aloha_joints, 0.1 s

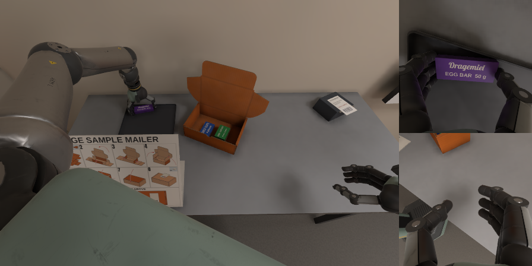R joints 69 91 -88 118 -33 20 148, 468 -301 179, 35 66 -67, 89 -47 0, 44, tips 0 -31 145, 23 30 147, 0 30 146, -23 30 146. L joints 86 50 -123 51 -56 17 -133, 583 566 22, 5 4 -100, 62 -78 0, 95, tips 0 58 145, 23 -54 147, 0 -55 146, -23 -58 146. Torso joints 755. Base. Head 24 54. Camera 120 29 691, 53 24 -81, 41 -91 0
[1.497, 0.870, -2.143, 0.886, -0.977, 0.293, -2.330, 0.76, 0.000, 0.058, 0.145, 0.023, -0.054, 0.147, 0.000, -0.055, 0.146, -0.023, -0.058, 0.146, 1.206, 1.588, -1.538, 2.060, -0.583, 0.345, 2.576, 0.35, 0.000, -0.031, 0.145, 0.023, 0.030, 0.147, 0.000, 0.030, 0.146, -0.023, 0.030, 0.146, 0.755, 0.000, 0.000, 0.000, 0.420, 0.949]

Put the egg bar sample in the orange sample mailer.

[1.575, 0.919, -2.135, 0.967, -1.029, 0.266, -2.330, 0.64, 0.000, 0.048, 0.146, 0.023, -0.047, 0.148, 0.000, -0.045, 0.147, -0.023, -0.051, 0.147, 1.206, 1.591, -1.538, 2.062, -0.582, 0.345, 2.575, 0.35, 0.000, -0.032, 0.145, 0.023, 0.030, 0.147, 0.000, 0.031, 0.147, -0.023, 0.030, 0.146, 0.755, 0.000, 0.000, 0.000, 0.418, 0.950]
